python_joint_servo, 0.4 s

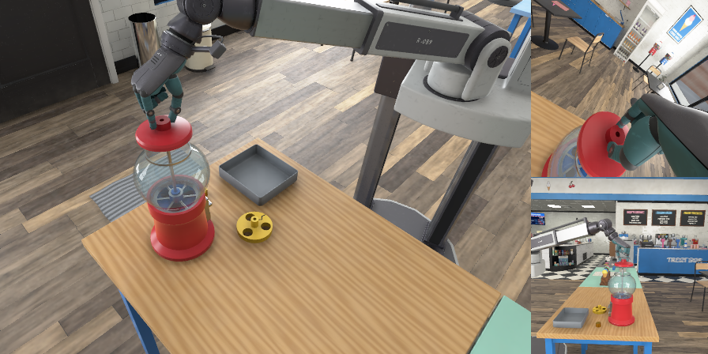R joints 41 102 236 12 -67 -18, 691 -484 387, 2 2 -100, 92 -40 1, 7, tips 15 28 122, 16 68 123, 7 33 70, -8 29 64, -17 31 57. Torso joints 692. Base. Camera 1153 -5 835, -65 -34 -68, -49 87 3
arm.servo_j([0.710, 1.787, 0.236, 0.214, -1.167, -0.314])
arm.gripper.move(0.007)
arm.move_thumb(0.015, 0.028, 0.122)
arm.move_index(0.016, 0.068, 0.123)
arm.move_middle(0.007, 0.033, 0.070)
arm.move_ring(-0.008, 0.029, 0.064)
arm.move_little(-0.017, 0.031, 0.057)
torso.move(0.692)
base.move(0.000, 0.000, 0.000)

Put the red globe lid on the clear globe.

arm.servo_j([0.727, 1.770, 0.231, 0.226, -1.155, -0.335])
arm.gripper.move(0.000)
arm.move_thumb(0.016, 0.041, 0.118)
arm.move_index(0.017, 0.056, 0.121)
arm.move_ring(-0.008, 0.029, 0.063)
arm.move_little(-0.016, 0.031, 0.058)
